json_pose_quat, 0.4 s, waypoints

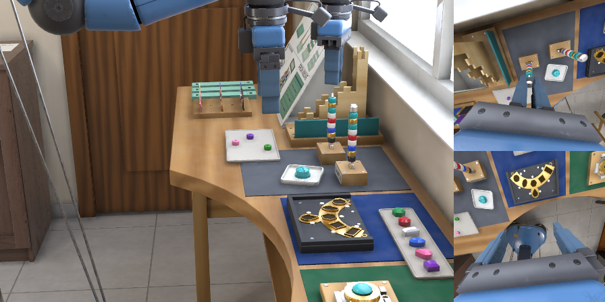R 567 -2 227, 1 1 -100, 28 -96 0, 94. L 635 317 183, 0 -1 -100, -10 -99 1, 15. Base. Camera 804 -1115 553, -25 90 -35, 97 26 -3
{"right": {"position": [0.567, -0.002, 0.227], "rotation": [0.003, -0.990, -0.141, -0.008], "gripper": 0.094}, "left": {"position": [0.635, 0.317, 0.183], "rotation": [0.003, 0.999, -0.050, -0.002], "gripper": 0.015}, "base": [0.000, 0.000, 0.000]}

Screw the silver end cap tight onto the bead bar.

{"right": {"position": [0.566, -0.002, 0.227]}, "left": {"position": [0.635, 0.317, 0.166], "gripper": 0.000}}
